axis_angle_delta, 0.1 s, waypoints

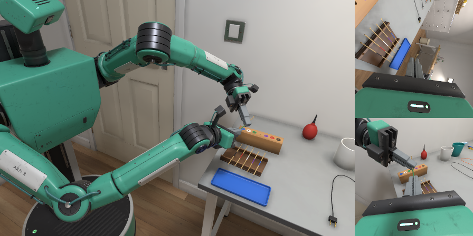R 664 335 954, 26 92 -29, 97 -24 9, 2. L 676 390 967, 68 -53 -50, 36 -36 86, 2. Camera 896 -322 1441, -50 67 -55, 79 61 2

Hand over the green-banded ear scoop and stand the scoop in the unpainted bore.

right position: -0.1 0.0 0.0; rotation: -0.77 0.20 0.61 0.7; gripper: 3.0
left position: -0.1 0.0 0.0; rotation: 0.95 -0.31 0.04 0.2; gripper: 0.0
